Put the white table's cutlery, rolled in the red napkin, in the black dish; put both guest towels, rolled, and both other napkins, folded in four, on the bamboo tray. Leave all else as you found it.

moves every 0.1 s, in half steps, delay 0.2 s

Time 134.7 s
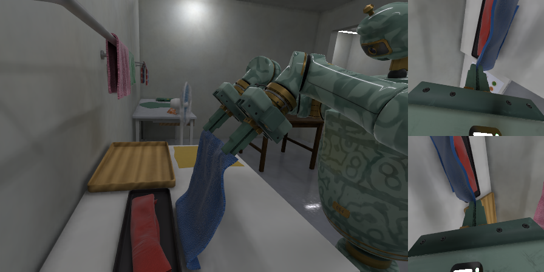C516 R503537391435574485428433484003e535521468 L512537351435574485572567517003e572516293

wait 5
R494492499 L494492499
R486484497501500503500 L488484498499500502500
R480476496499500506500 L480476496499500506500
R473470495498500508500 L473470495498500508500
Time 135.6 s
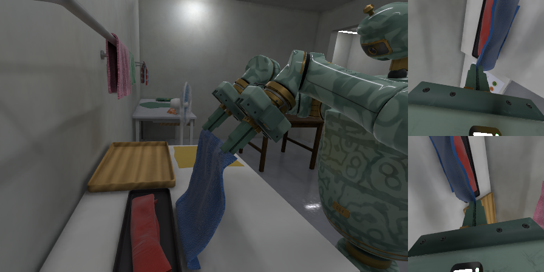C516 R502535391434574485428433483003e535521467 L511535351434574485572567516003e571515294

R472468494498500508500 L470468493498500508500
R472468494498500508500 L470468493498500508500
R472468494498500508500 L472470494498500508500
R473470495499500506500e499502486 L473470495499500506500
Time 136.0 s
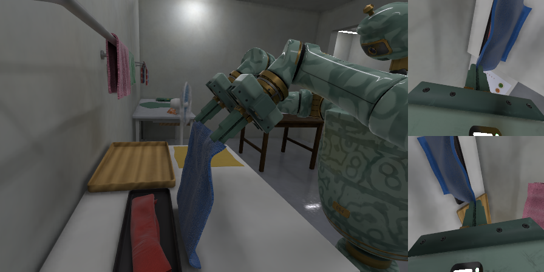C516 R495529390430570484432429484003e535520465 L504529350430570484568571515003e571514295

R475476496499500506500 L475476496500500504500
R479486497 L480484496500500504500
R486494497 L487494495
L495500497
